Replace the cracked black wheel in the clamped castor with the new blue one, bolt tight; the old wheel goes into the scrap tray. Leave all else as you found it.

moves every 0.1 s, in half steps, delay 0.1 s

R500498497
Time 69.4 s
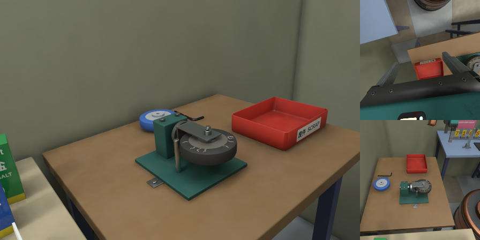C523 R593519366500600500422500437110

R493498500
R481500506502500501500
R456504517503500502500
R427508529506500505500
R395512543506498505500
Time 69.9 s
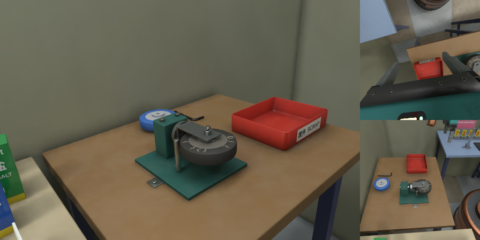C523 R589519368499600501422500438110

R371514553508498506500
R354516560508498506500
R347516562509500509500
R344518563509500509500
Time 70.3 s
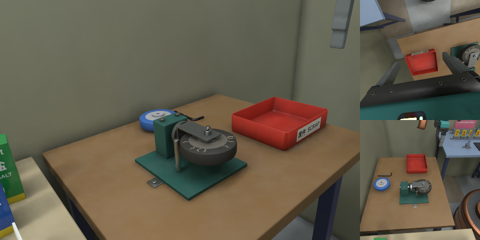C523 R570522376497600504422500437110

R343518564509500509500
R350516562510498507500
R361514556510498507500
R388512545507498507500
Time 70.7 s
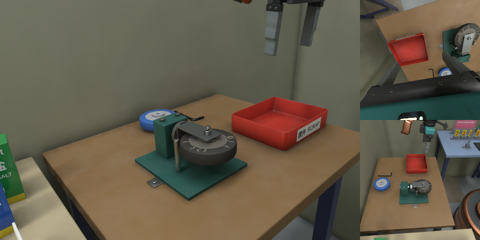C523 R546525386494599509423500437110

R418508532507500507500
R449504520
hold
hold
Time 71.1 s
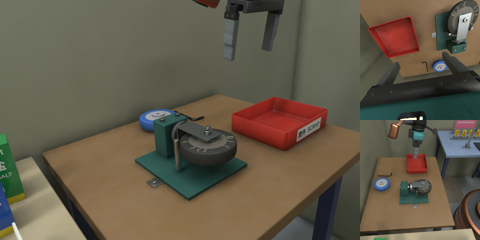C523 R533526392491599512423500436110

hold
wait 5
R500496497
R501494496
hold
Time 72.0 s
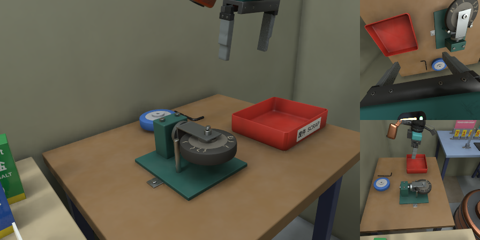C523 R532526392490599512423500437110

hold
hold
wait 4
R494504505503500502500
R486514517508500506500
